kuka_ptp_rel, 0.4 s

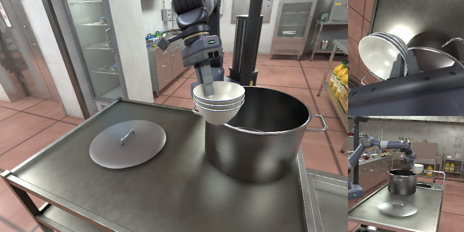R joints -53 46 38 16 79 46, 403 547 1160, -4 39 -92, 9 -92 -39, 11. Torso joints 530. Camera 635 944 1363, -28 -81 -51, -93 36 -6

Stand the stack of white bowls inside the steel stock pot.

PTP_REL {A1 -7.67, A2 -10.27, A3 16.00, A4 -1.99, A5 -7.49, A6 6.15}
GRIP(1.2)
